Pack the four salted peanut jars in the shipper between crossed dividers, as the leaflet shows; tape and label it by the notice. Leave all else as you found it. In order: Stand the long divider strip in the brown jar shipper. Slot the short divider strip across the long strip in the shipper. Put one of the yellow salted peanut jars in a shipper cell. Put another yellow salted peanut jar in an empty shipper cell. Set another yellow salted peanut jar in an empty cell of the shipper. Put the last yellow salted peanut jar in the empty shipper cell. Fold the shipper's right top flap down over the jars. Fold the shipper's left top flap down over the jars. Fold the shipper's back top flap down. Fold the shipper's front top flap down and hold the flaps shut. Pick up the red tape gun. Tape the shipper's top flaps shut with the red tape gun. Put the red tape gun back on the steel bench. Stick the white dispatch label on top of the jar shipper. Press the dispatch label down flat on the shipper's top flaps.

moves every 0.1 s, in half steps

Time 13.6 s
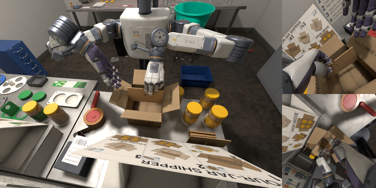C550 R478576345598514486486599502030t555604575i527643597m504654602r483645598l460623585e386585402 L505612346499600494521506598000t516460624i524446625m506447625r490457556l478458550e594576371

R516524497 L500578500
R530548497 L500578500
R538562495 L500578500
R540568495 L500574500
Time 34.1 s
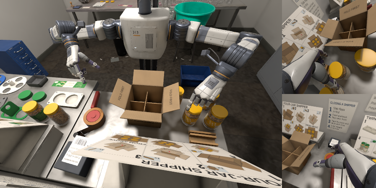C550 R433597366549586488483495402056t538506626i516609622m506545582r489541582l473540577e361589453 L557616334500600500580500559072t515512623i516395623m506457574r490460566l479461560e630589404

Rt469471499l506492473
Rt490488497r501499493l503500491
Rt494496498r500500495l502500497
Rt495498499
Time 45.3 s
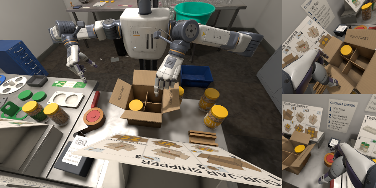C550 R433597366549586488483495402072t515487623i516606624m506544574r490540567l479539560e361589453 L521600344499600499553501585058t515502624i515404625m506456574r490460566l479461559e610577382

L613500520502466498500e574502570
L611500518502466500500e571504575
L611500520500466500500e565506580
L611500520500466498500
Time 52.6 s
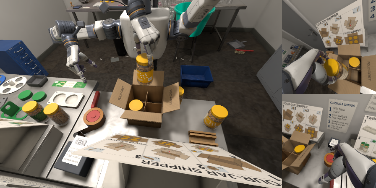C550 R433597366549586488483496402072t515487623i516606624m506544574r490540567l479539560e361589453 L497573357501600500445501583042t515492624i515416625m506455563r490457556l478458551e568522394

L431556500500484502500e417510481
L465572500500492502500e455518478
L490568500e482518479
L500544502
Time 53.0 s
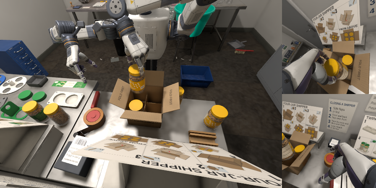C550 R433597366549586488483495402072t515487623i516606624m506544574r490540567l479539560e361589453 L490587357501600500440500580042t515492624i515416625m506455563r490457556l478458551e556525389

L500518502500500500500
hold
L500498500
hold
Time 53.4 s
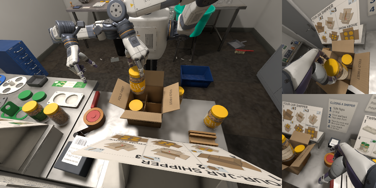C550 R433597366549586488483495402072t515487623i516606624m506544574r490540567l479539560e361589453 L490588358501600500440500580042t515492624i515416625m506455563r490457556l478458551e556525389

hold
hold
hold
hold
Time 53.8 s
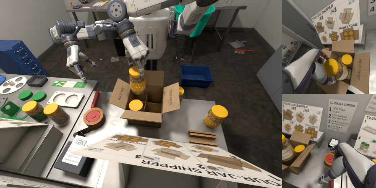C550 R433597366549586488483496402072t515487623i516606624m506544574r490540567l479539560e361589453 L490588357501600500440500580042t515492624i515416625m506455563r490457556l478458551e556525389

hold
hold
hold
hold
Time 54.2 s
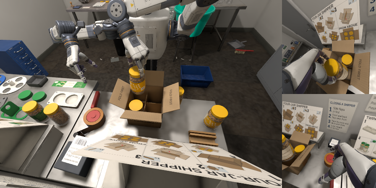C550 R433597366549586488483496402072t515487623i516606624m506544574r490540567l479539560e361589453 L490588357501600500440500580042t515492624i515416625m506455563r490457556l478458551e556525389

hold
L500500500
L500506500
L500516500
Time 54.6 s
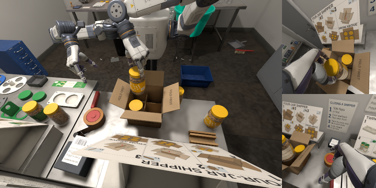C550 R433597366549586488483495402072t515487623i516606624m506544574r490540567l479539560e361589453 L490589357500600500440500580042t515492624i515416625m506455563r490457556l478458551e556526388

L500524502
L498530502
L495534505
L494538509
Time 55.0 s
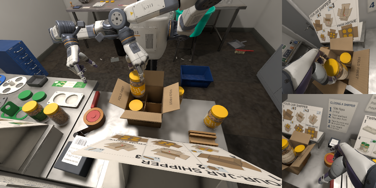C550 R433597366549586488483496402072t515487623i516606624m506544574r490540567l479539560e361589453 L490596358501600500440500580042t515492624i515416625m506455563r490457556l478458551e555527387

L495540507
L499546504
L502558500e489516486
L504572497e487522482
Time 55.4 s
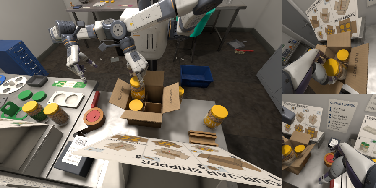C550 R433597366549586488483495402072t515487623i516606624m506544574r490540567l479539560e361589453 L490607359501600500440500580042t515492624i515416625m506455563r490457556l478458551e553530384

L506580497e486528478
L504578497e484530477
L502564498
L500550500
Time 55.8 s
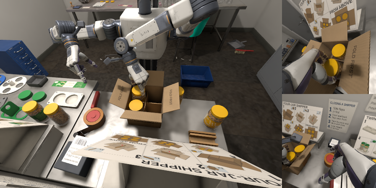C550 R433597366549586488483496402072t515487623i516606624m506544574r490540567l479539560e361589453 L490621358501600500440500580042t515492624i515416625m506455563r490457556l478458551e549536379

L500534502
L500522502
L500510500
hold
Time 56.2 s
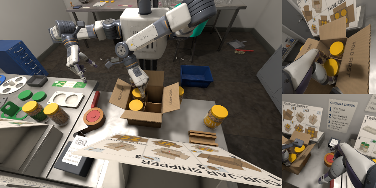C550 R433597366549586488483495402072t515487623i516606624m506544574r490540567l479539560e361589453 L490625358500600500440500580042t515492624i515416625m506455563r490457556l478458551e548539378

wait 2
Lt501486499i501513499
Lt500498500i500502500
Lt500502500i500498500
Lt500504500i500497500
Lt500504500i500496500
hold
L500502502
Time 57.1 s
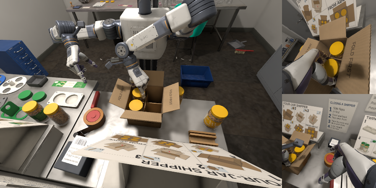C550 R433597366549586488483496402072t515487623i516606624m506544574r490540567l479539560e361589453 L490626358500600500440500580048t516496624i515410625m506455563r490457556l478458551e548539378

Lt500502500
L500492502t499503500
L500468500t499503500
L500438500t499509499i500493500m500501504r500501504l501501503
L500414500t500506500m500501506l500501503e521460529
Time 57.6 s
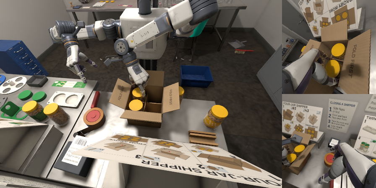C550 R433597366549586488483496402072t515487623i516606624m506544574r490540567l479539560e361589453 L490622358500600500440500580051t515498625i515410625m506455563r490457556l478458551e550536379

L508406499m500500506r500503504l501502506
L531408490t500499500i500499500m500500506r500501505l500501503
L557428479t500499500m500500505l500500503
L586460470m500501504r500500504l500500502
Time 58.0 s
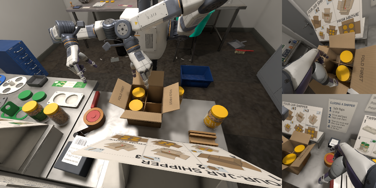C550 R433597366549586487483495402072t515487623i516606624m506544574r490540567l479539560e361589453 L496602356500600500440500580058t515503624i515403625m506456572r490459563l478460556e560530385

L601488465e600502512
L610500466m500500501r500500502e604510515
L608500466l501500501e603516520
L608498466e602522522
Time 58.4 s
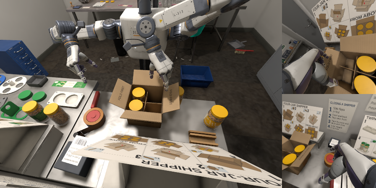C550 R433597366549586488483495402072t515487623i516606624m506544574r490540567l479539560e361589453 L515600350500600500440500580058t515503624i515403625m506457574r490460566l478460558e581531388

L607500464e598526527
L607500464l500501501e593530530
L607500464e589536532
L606500466e586538535
